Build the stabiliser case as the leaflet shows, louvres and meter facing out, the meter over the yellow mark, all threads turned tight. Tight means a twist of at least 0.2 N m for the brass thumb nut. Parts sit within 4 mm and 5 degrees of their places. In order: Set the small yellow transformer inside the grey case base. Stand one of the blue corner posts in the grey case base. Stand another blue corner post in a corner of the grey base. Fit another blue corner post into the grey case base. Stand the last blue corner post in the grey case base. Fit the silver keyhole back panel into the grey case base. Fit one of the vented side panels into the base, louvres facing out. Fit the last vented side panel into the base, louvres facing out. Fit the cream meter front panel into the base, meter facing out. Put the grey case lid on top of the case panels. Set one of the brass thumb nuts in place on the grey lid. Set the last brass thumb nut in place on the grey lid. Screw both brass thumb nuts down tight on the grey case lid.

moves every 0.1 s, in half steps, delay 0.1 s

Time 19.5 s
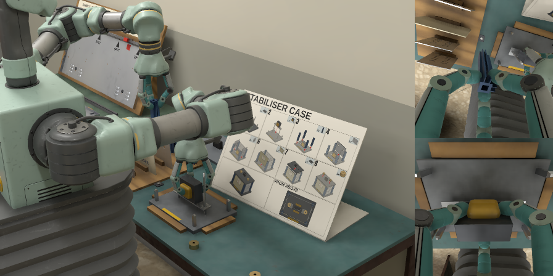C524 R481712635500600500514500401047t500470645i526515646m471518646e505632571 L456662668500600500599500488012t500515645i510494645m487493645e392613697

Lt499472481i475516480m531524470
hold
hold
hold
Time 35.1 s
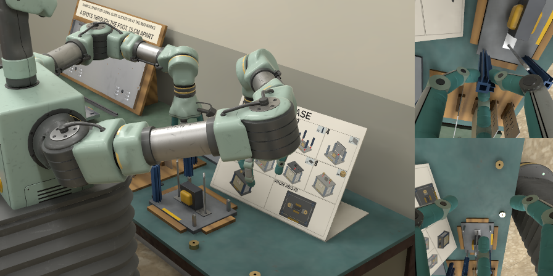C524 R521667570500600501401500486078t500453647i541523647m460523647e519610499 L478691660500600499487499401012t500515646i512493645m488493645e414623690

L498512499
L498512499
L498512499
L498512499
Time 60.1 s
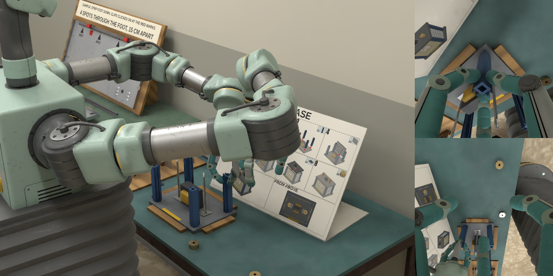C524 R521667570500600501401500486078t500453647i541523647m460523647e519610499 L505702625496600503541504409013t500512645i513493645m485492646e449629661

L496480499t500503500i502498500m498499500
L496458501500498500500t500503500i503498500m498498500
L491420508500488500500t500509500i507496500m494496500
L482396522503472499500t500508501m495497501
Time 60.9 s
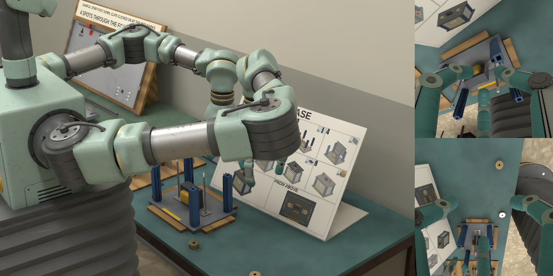C524 R521667570500600501401500486078t500453647i541523647m460523647e519610499 L500684632496600503570505429033t500524646i521488646m478487647e444618666

L430498599504364493500
L430500597502364492500
L429502595502362492500
L431500595502362492500
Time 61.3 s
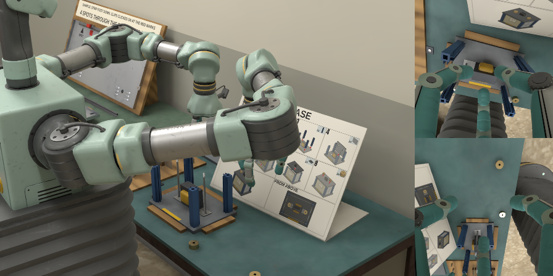C524 R521667570500600501401500486078t500453647i541523647m460523647e519610499 L490684648498600503600502496033t500525646i521488647m479487647e431622680

L431502595502362492500
L430502597501364492500
L430502597501364492500
L430502597501364492500
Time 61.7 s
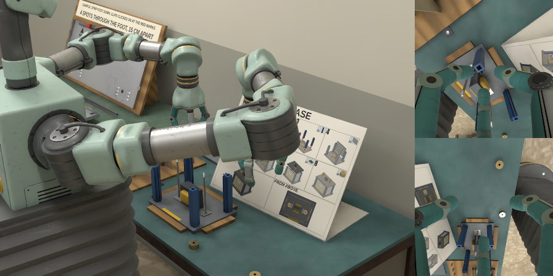C524 R521667570500600501401500486078t500453647i541523647m460523647e519610499 L479685664500600503575498566033t500525646i521488647m479487647e416627689

L431502595498364493500
L431502595498364493500
L431502595498364493500
L432502598499362491500e420536518
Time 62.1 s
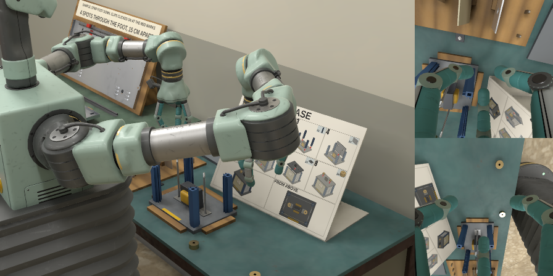C524 R521667570500600501401500486078t500453647i541523647m460523647e519610499 L468685679502600503509497599033t500525646i521488647m479487647e401631696

L432502598499362491500
L433504596497364491500
L433516594496368492500
L438532587496376492500
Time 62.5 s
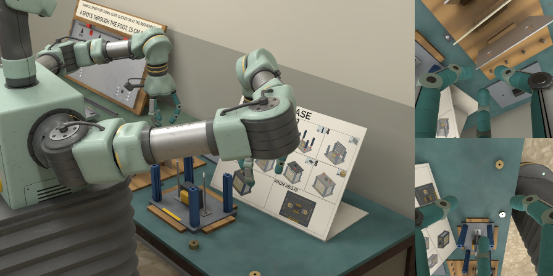C524 R521667570500600501401500486078t500453647i541523647m460523647e519610499 L458686695504600504438499579033t500525646i521488647m479487647e387637699

L453558565496408494500
L470574539497444497500
L487574515499474497500
L495560503
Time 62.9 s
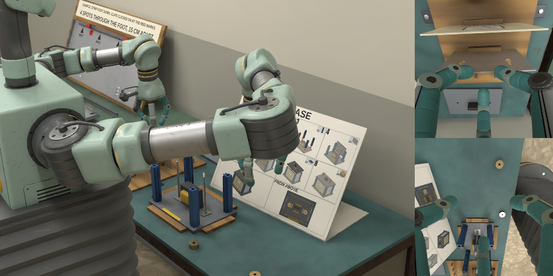C524 R520667570500600501401500486078t500453647i541523647m460523647e519610499 L450696706504600503408503540033t500525646i521488647m479487647e378643699

L499536497
hold
hold
hold
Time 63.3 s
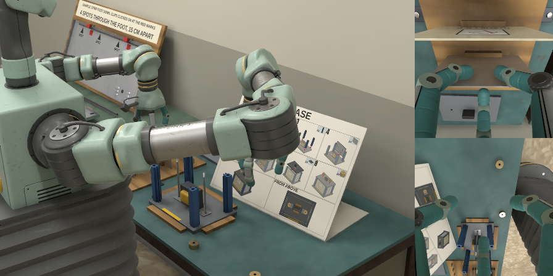C524 R521667570500600501401500486078t500453647i541523647m460523647e519610499 L450702706505600504407503537033t500525646i521488647m479487647e377647698

hold
hold
hold
L501496496
L502496494
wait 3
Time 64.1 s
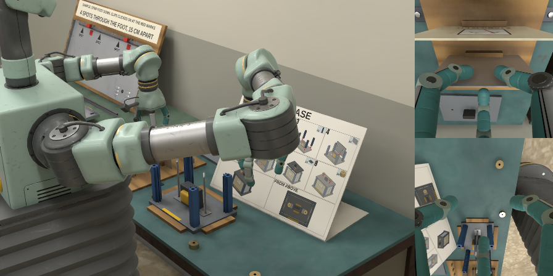C524 R520667570500600501401500486078t500453647i541523647m460523647e519610499 L450702706505600504407503538033t500525646i521488647m479487647e377647698

hold
Lt500496500i496503500m505503500
hold
Li496503500m505503500
Lt500496501i495502500m505503500
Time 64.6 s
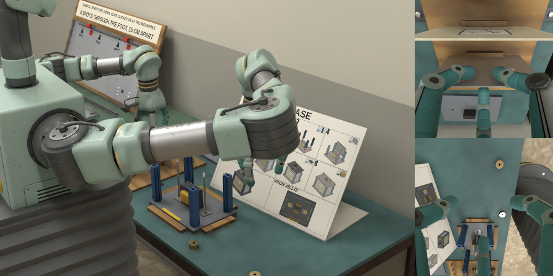C524 R520667570500600501401500486078t500453647i541523647m460523647e519610499 L451702705505600504407503538026t500521646i518490647m482490647e377647698

Lt500496501i495502500m505503500
Lt500495500i495502500m505503500
Lt500494500i495503500m505503500
Lt500494500i495503500m505503500
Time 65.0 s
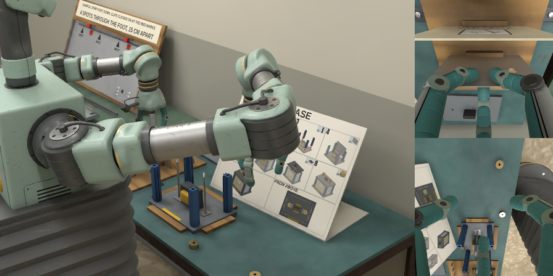C524 R520667570500600501401500486078t500453647i541523647m460523647e519610499 L451702705505600504407503538015t500516647i513492647m488493647e377647698

Lt500495500i495503500m505503500
Lt500494500i495503500m506503500
Lt500494499i495503499m502501499
Lt500499499i494503499
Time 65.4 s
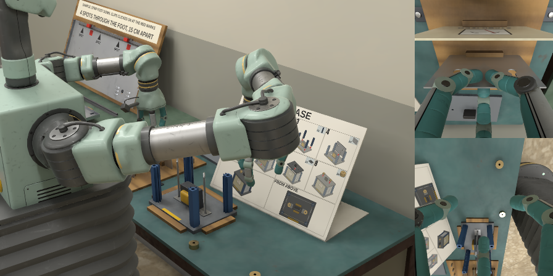C524 R520667570500600501401500486078t500453647i541523647m460523647e519610499 L451702705505600504407503538004t500510647i509495647m491495648e377647698

Lt500489494i486508491m517510489
Lt500480486i474514479m531518475
Lt500472479i467518466m537522464
Lt500473480i468517468m536521466
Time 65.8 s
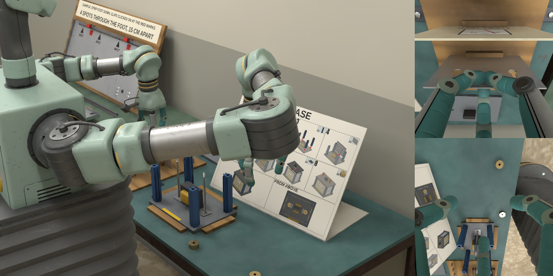C524 R521667570500600501401500486078t500453647i541523647m460523647e519610499 L451702706505600504407503538000t500507645i505498646m493496647e377648698

L499486497m535521466
L499470497
L499438496502502501500
L500404494502506501500
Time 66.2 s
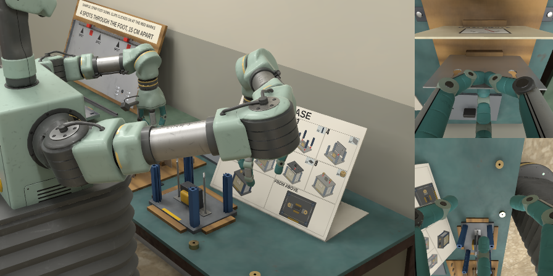C524 R520667570500600501401500486078t500453647i541523647m460523647e519610499 L451700706505600504407503538000t500507645i505498645m493496647e377647698

L508376482501522503500
L518358466501546503500
L533368444503574505500
L545396426504602506500
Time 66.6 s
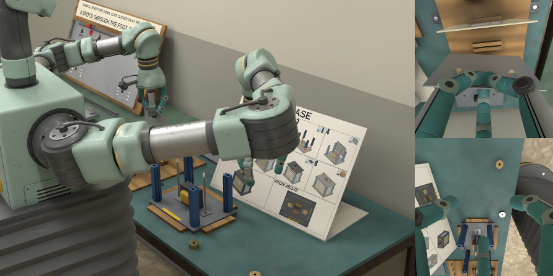C524 R520667570500600501401500486078t500453647i541523647m460523647e519610499 L452681703505600504414502551000t500507645i505499645m493496647e380638699

L554430412504620508500
L558454407504630508500
L558468406502632507500
L558472406502634507500
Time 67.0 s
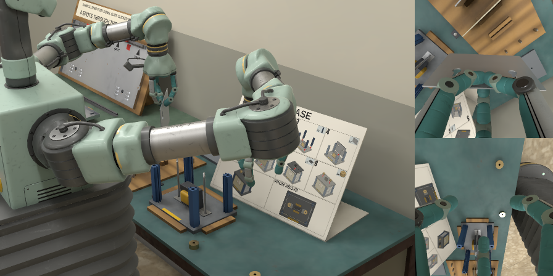C524 R521667570500600501401500486078t500453647i541523647m460523647e519610499 L461670689503600503462498592000t500507645i505499645m493496647e390627699

L558474406503634505500
L558474406503634505500
L558474406503634505500
L558474406501634504500
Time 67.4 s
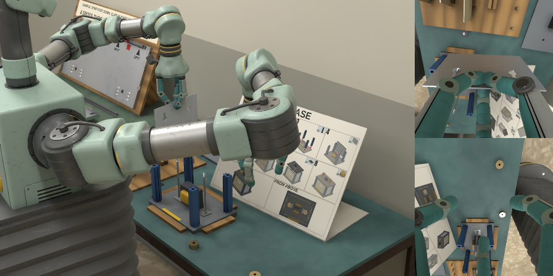C524 R521667570500600501401500486078t500453647i541523647m460523647e519610499 L471667675502600502534497594000t500507645i505499645m493496647e402621695

L558476406501634504500
L558476406501636504500
L558476406501636504500
L558474406499636504500
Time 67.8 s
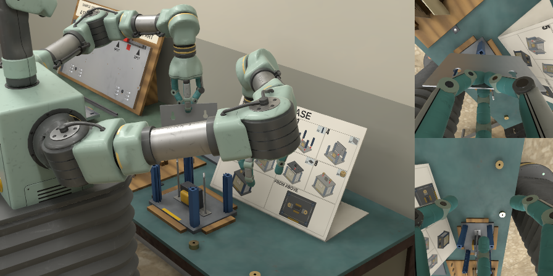C524 R521667570500600501401500486078t500453647i541523647m460523647e519610499 L481663660501600502589499545000t500507645i505499645m493496647e415614689

L554488412499626504500
L549510421497614501500e569500451
L536534440499586502500e554520463
L520548464498554499500e536532480
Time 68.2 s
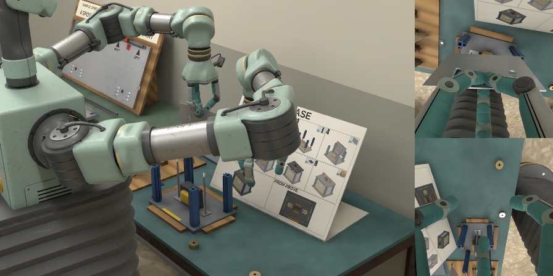C524 R521667570500600501401500486078t500453647i541523647m460523647e519610499 L490662646499600501598501478000t500507645i505499645m493496647e427608680

L507548485e520530492
L499540497e508530501
L496526499500502500500
L496514501
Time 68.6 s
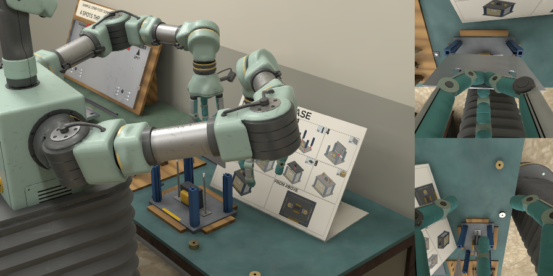C524 R521667570500600501401500486078t500453647i541523647m460523647e519610499 L492670642499600500593501462000t500507645i505499645m493496647e431613678

hold
hold
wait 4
L495496503
hold
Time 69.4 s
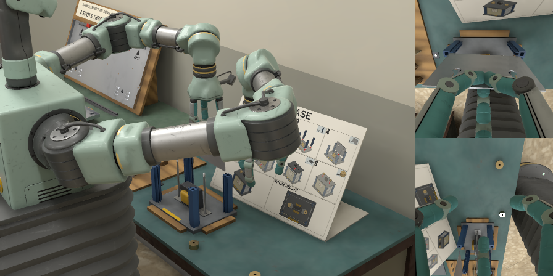C524 R521667570500600501401500486078t500453647i541523647m460523647e519610499 L492672643499600500593501462000t500507645i505499645m493496647e431614678

hold
hold
hold
L497498501500498500500
L499502502497494503500
